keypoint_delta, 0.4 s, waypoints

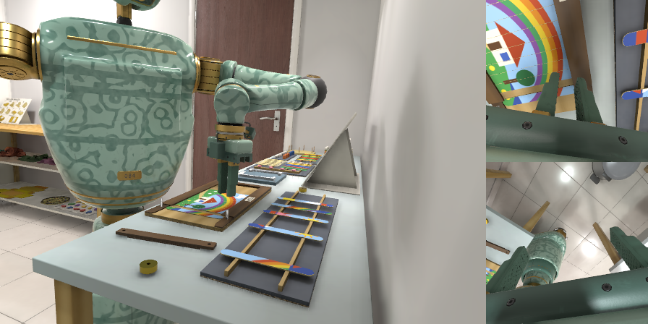R -420 -85 245, 0 100 0, -88 0 -48, 110. L -29 176 659, -1 100 -1, 67 0 -74, 22. Base. Camera 240, 1 16 99, 100 -5 0

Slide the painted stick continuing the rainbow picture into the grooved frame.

R500500500 L569499512514500532486499469 B500500500
